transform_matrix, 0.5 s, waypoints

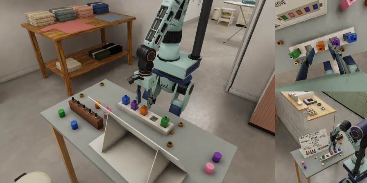R 403 98 101, 0 0 -100, -4 -100 0, 58. Base. Camera 994 540 701, -63 -52 -58, -65 76 2
matrix: 0.999 -0.036 -0.004 0.403 -0.036 -0.999 0.004 0.098 -0.004 -0.004 -1.000 0.101; gripper: 0.058
base: 0.000 0.000 0.000

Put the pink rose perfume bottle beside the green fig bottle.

matrix: 0.820 -0.572 0.004 0.464 -0.572 -0.820 0.007 0.030 -0.001 -0.008 -1.000 0.134
